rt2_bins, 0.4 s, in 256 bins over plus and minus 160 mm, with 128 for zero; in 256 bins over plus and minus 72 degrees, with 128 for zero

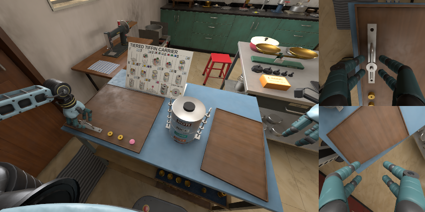R 439 -351 232, 0 0 -100, 74 -67 0, 48, tips 19 -32 131, 19 32 131, -19 33 131, -19 -32 131. L 372 499 54, 0 0 -100, 100 -7 0, 29, tips 19 23 131, 19 -23 131, -19 -23 131, -19 23 131. Base. Head 16 48. Camera 129 22 583, 64 18 -75, 27 -96 0

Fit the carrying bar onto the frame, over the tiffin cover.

0 128 128 128 128 128 128 144 128 128 128 128 128 128 128 128 128 128 128 128 127 128 122 128 128 128 187 128 128 128 128 128 128 128 128 128 128 128 128 128 128 128 128 128
